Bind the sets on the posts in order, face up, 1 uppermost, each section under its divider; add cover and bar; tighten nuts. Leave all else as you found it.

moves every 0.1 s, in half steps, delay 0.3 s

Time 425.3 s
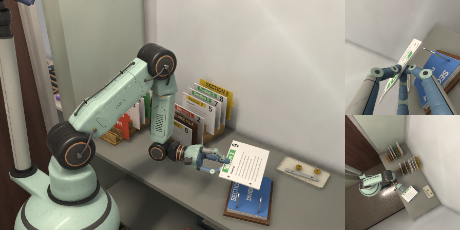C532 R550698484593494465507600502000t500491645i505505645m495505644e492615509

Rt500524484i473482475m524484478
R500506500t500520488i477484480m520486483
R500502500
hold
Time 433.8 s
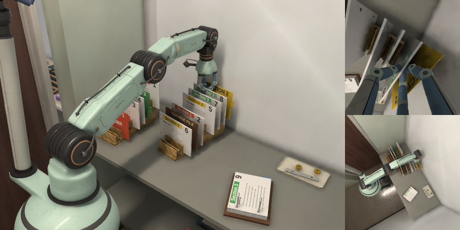C532 R538681599504600504573494568001t500489646i506504646m494504645e479624531

R493426491502500494500
R500410478499496487500
R510402465491492479500
R521400455486488472500i470479468m529479471
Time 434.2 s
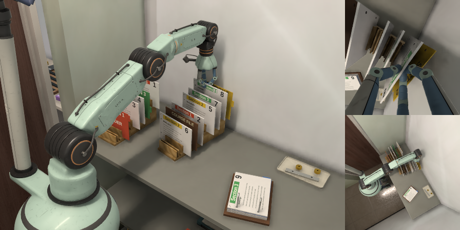C532 R537673598505600505573493568000t500490645i505505645m495505644e478620529

R529408447480484470500
R534418440473480471500
R535432432466476473500
R534456423458474476500
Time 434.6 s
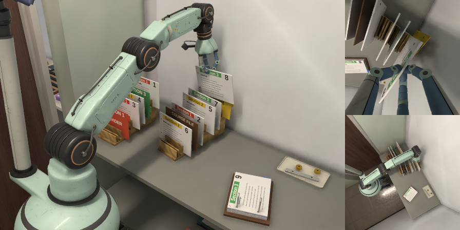C532 R540653591520598501568485572000t500490645i505504645m495505644e473609525

R529474415455474479500i468480467m531480468
R526496407454474481500
R523512399452474484500
R518530395451476488500
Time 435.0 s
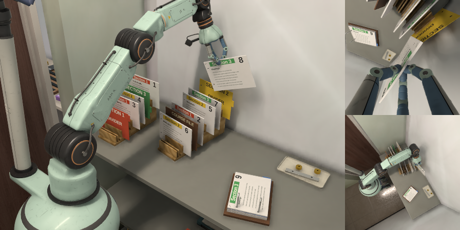C532 R548638576540590484551492586000t500490645i506504645m495504644e469601521

R514544393450476490500
R511556392450476490500
R507562390451476493500
R503572390450478494500
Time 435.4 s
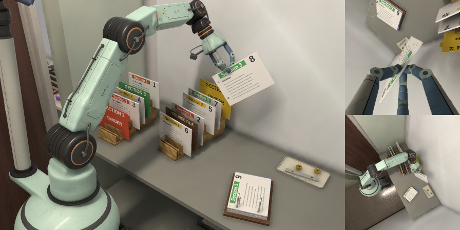C532 R554639553556575465534518592000t500490645i505505645m495505644e462588511

R499578393448478494500
R499582400448478494500
R495586403450478494500
R494588406450478496500
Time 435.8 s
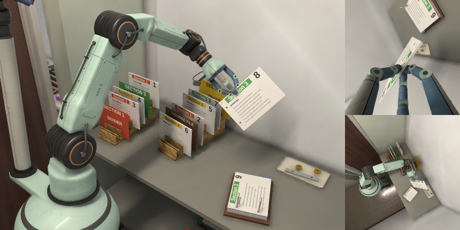C532 R557651529568555452520550584000t500490645i505505645m495505644e458582503

R493586413450480496500
R491584418450480494500
R490580424450478494500
R491574433450478494500
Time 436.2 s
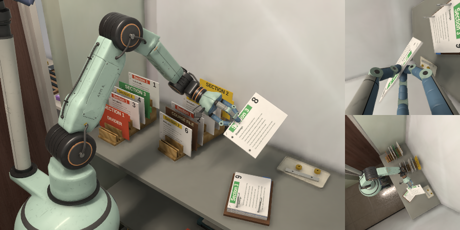C532 R557671505581529448509580559000t500490645i505505645m495505644e466587504

R492572442453478493500
R492568451457480495500
R492560458460484496500
R492552466467486495500
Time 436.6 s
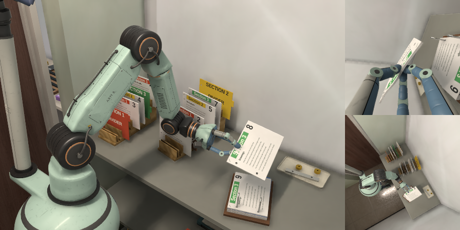C532 R555685491589509454507595531000t500490645i505505645m495505644e477597507

R495546476476488496500
R498538488487494499500
R498528495
R498514499m531480469
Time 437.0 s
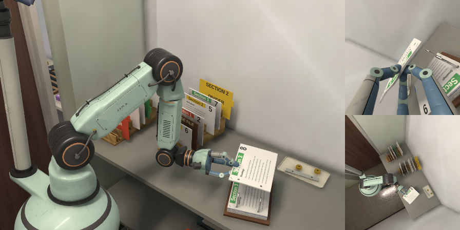C532 R554698482594493467508600502000t500490645i505505645m495505644e494616506

R500504500
hold
hold
R504514506496498498500
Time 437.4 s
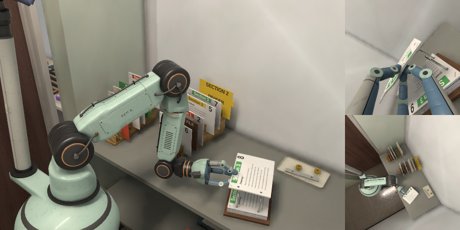C532 R554704481595491470508600497000t500490645i505505645m495505644e498624506

R507530509494498498500
R507534509494498500500
R506530507496498500500
R503526503
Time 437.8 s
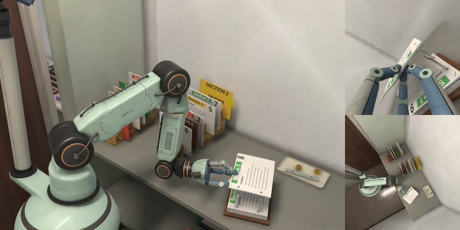C532 R554705481595490470509600496000t500490645i505505645m495505644e499625506

R500520500
R500512500
R500508500
R500506500
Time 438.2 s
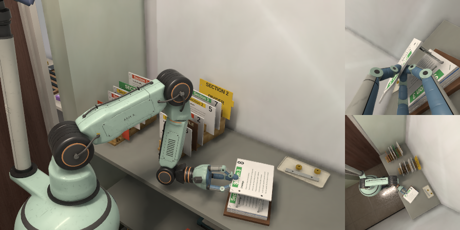C532 R555713483595489472510599493000t500490645i506505645m495505644e501634507

R498506499
R500506500
R500504500
R500502500
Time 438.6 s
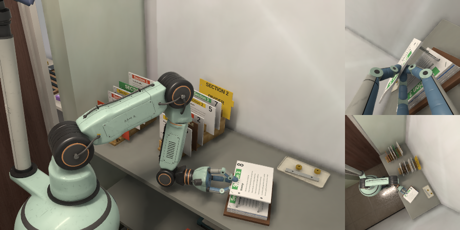C532 R555715483595489472509599493000t500490645i506505645m495505644e502636508

R500502500
hold
hold
R500508500500500504500
R498516499502500510500
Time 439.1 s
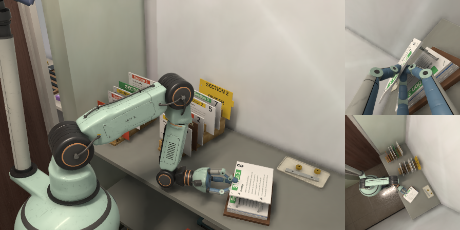C532 R555715483595489472509599493000t500490645i506505645m495505644e502636508

R498522499506500518500
R500524500507500520500
R499520502506500518500
R499516502505500515500t500523486i474484477m525484478
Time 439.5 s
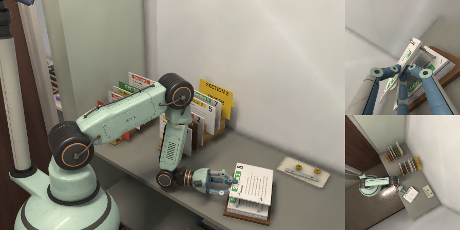C532 R555717483596492472506600494000t500490645i506505645m495505644e502636508

R500508500502500510500t500508496i490494494m509494494
Rt500499500i501500500m499500500
Rt500497500i502501500m498502500
Rt500496499i503502499m497502499
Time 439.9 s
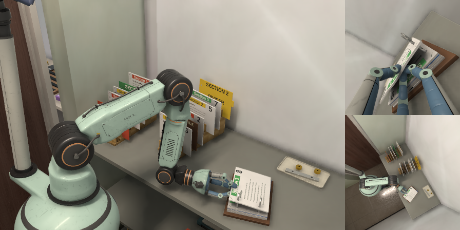C532 R555723483596507472492600498000t500490645i506505645m495505644e501631507

hold
Ri502501500m498501500
Rt500501500i503502501m497501501
hold
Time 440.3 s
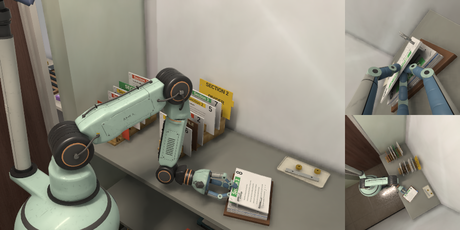C532 R555723483596508472491600498007t500486645i509506645m493507644e500631507

R490500502i502501500
R477498508
R462492512t500499500i501500500
R452484517502502501500t500499501i501500501m498500501
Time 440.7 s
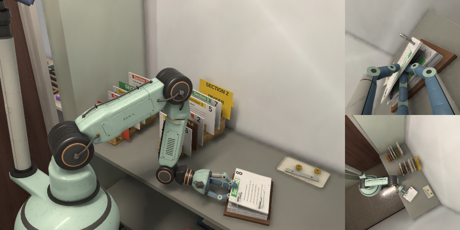C532 R555723483596508472491600498011t500486645i511508645m490507644e500631507

R451472525510508502500t500498501i502500501
R453458535517516505500t500498501m497501501
R455448544525522508500i502500500m497501501
R459440552531528509500
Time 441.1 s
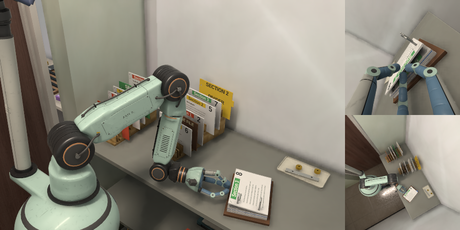C532 R547721485595509471491600499013t500485645i512508646m489508645e497630512

R464434561537532511500
R467432569538534512500
R472432577540536513500t500499500
R478432584541538511500
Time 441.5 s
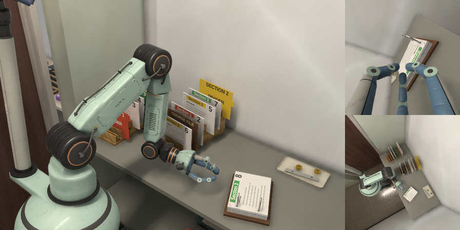C532 R537710494589519460487597518017t500484646i514508646m486509646e480611520

R484436591541538511500
R488442595541538511500
R493448599541536511500
R496454602539536510500
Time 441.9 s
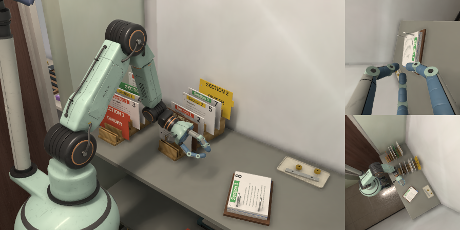C532 R529695512572543446489584553018t500483646i515508646m486509646e459589514

R501458602537538509500
R504462604539538510500
R508468605539538510500
R509472602537540509500
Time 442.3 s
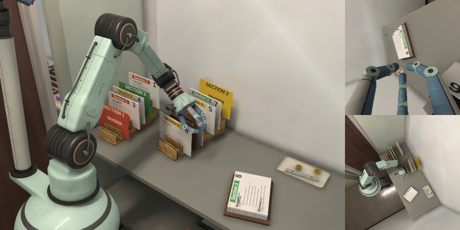C532 R526684533552565445502564577018t500483646i515508646m486509646e457588514

R513478599537540509500
R514482595538538507500
R515486589538540507500
R515490582537540509500
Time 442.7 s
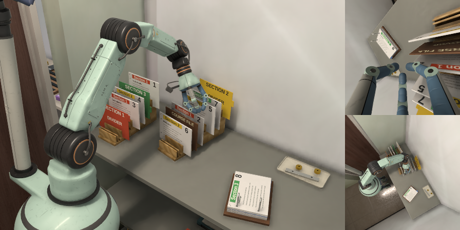C532 R526679554533581452520544588018t500483646i515508646m486509646e460593519

R516494576537540509500
R516496570538540507500
R517498559534536508500
R514500549532532507500
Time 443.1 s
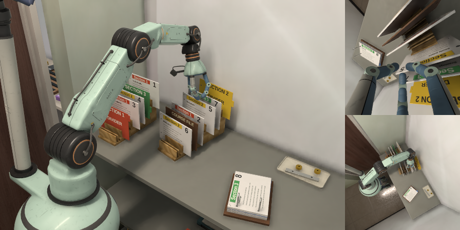C532 R528675574515594470544521587018t500483646i515508646m486509646e467603525

R512504540526528505500
R510504528520520504500
R506502516512510503500
hold
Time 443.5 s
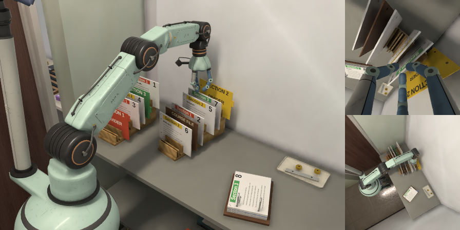C532 R531675590503600494568502574018t500483646i515508646m486509646e473611527

hold
hold
hold
R499524497503502497500
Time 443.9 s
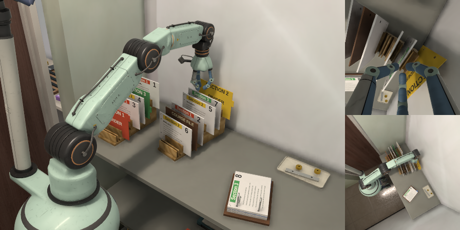C532 R531675593501600501573498569018t500483646i515508646m486509646e474612526

R500544496505504493500
R500540496504502495500
R501528498t500504500i497498500m503498500
R502516501
Rt500504500i497498500m504498500
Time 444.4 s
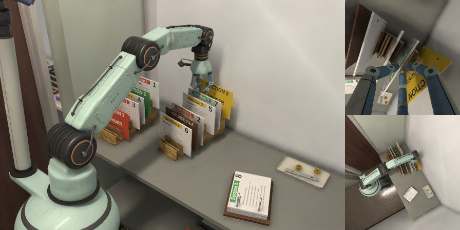C532 R531680593504600503574495568018t500483646i515508646m486509646e473609525

Rt500504500i496498500m504498500
Rt500504500m504497500
Rt500501500i496498500m504497500
Rt500505497i494496496m507495496
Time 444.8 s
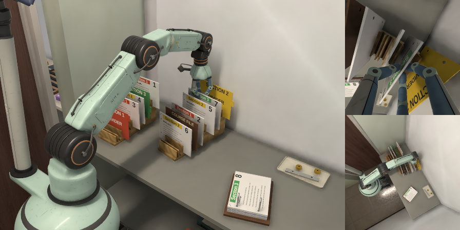C532 R532684593504600504574494568011t500487646i512507646m488507646e473609525

Rt500517490i479488485m521487484
Rt500528481i469482472m531481471
Rt500530478i468480469m531480468
R500496500m530480470
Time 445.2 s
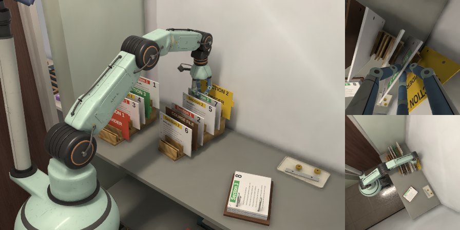C532 R532684593504600504574494568005t500489646i508505646m492505646e473609525

R498480499i471480471
R499460497t500524484i476482478m525483477
R497440497t500521488i480484483m520485483
R497426497499500497500t500520488i478486482m522485481
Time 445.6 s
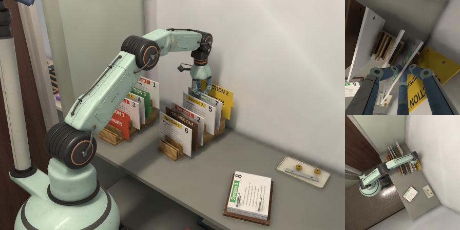C532 R532683593504600504574494568000t500491645i506505644m495505644e473608525

R502412490492498492500t500521487
R510402482486494486500
R515402476480488481500t500522486i476485480m524484479
R519406469475486477500t500525483i473483476m527483475
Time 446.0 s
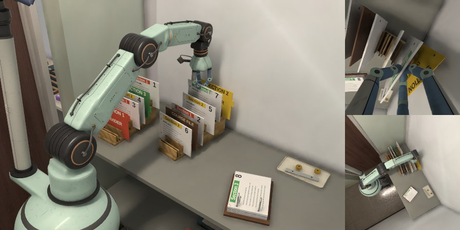C532 R531672592505600504573494568000t500490646i506505644m495505645e472606524

R525420461470482474500t500528481i471481472m530481471
R526434453465478475500t500529479i470481470m531480469
R524454443460474477500
R522470431457472480500
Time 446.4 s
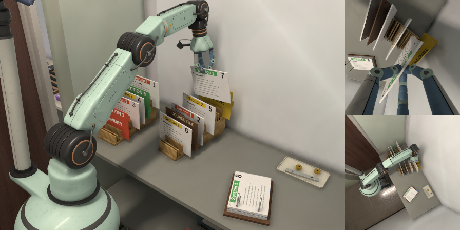C532 R535650587519598492567493574000t500490645i506505644m495505644e470606525

R522486422454472481500
R520502415453472483500
R518518410452472486500
R517532407453472489500
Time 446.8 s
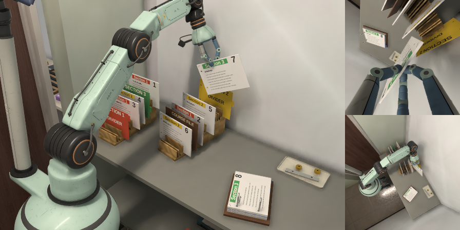C532 R541639574539588471552505585000t500491645i505505644m495505644e466601523

R515544402452472491500
R513554397451472493500
R512564394450474494500
R509570395450476494500
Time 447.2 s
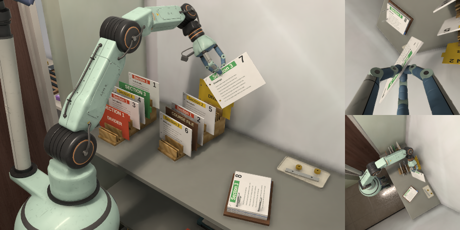C532 R546641554556569454535531588000t500491645i505505644m495505644e459589514

R510578394450474494500
R507582395450474496500
R505586396450476496500
R505590400450476496500
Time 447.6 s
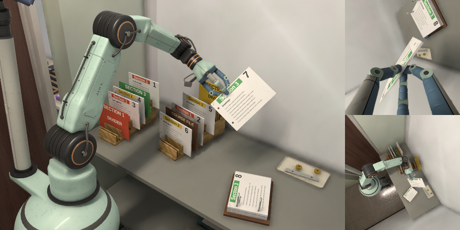C532 R550653531570546445521560577000t500491645i505505644m495505644e456583507

R504590406451476497500
R503586410451478497500
R502582416451480497500t500526481i472482472m528481472
R501580425453480498500t500522486i476484480m523484479
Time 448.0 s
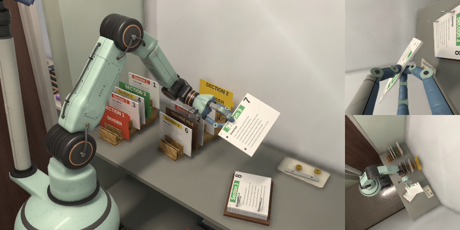C532 R552672506583519448511587549000t500491645i505505644m495505644e467589507

R501576435458480497500t500520487i478485481m522485481
R502568444464482498500
R501560457470486498500
R501550468477490499500
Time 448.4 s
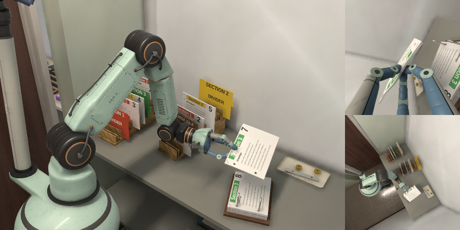C532 R553689489591500459508598517000t500491645i506505644m495505644e485607509

R499540482487494499500
R498530495
R500516500
hold
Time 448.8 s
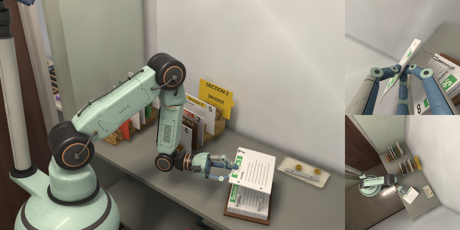C532 R554700481595492469508600498000t500491645i506505644m495505644e496619506

hold
hold
R504514506496498498500
R507528509494498498500
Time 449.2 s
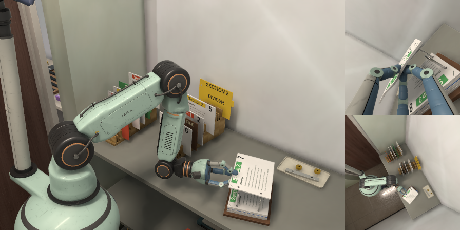C532 R554704481595491470509600497000t500491645i506505644m495505644e498624506

R507534509494498500500
R506530507496498500500
R501524503
R500520500498500499500
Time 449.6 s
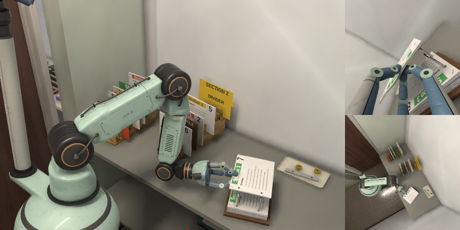C532 R554707482595489471510599495000t500491645i506505644m495505644e500628506

R500514500
R500508500
R500504500
R500506500
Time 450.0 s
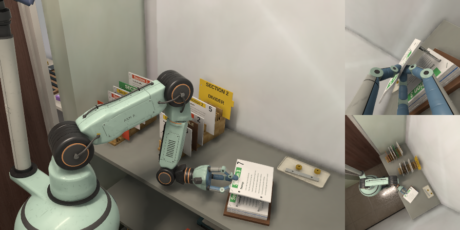C532 R555713483595488472510599492000t500491645i506505644m495505644e501634507

R500506500
R500506500
hold
hold
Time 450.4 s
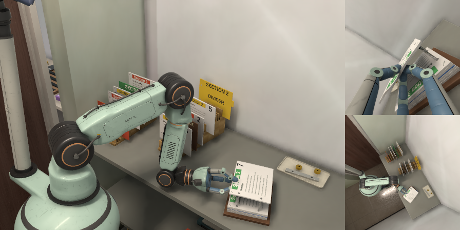C532 R555715483595488472510599492000t500491645i506505644m495505644e502636508

hold
R500506500502500505500
R500514500504500510500
R497518501505500515500
